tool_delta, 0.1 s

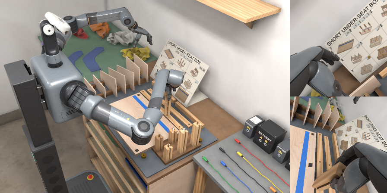R 138 989 1247, 0 100 -1, -1 1 100, 25, tips 17 26 123, 25 67 124, 6 67 124, -14 43 56. L -10 907 1691, 0 100 0, -89 0 -45, 96, tips 17 13 122, 29 -106 123, 6 -107 125, -18 -107 121. Base. Camera 1196, 0 62 78, 100 -1 0

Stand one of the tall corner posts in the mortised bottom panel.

R532545498500500522485t504531488i499483495m500484494r500500500 L500500500t500500500i500500500m500500500r500500500 B500500500
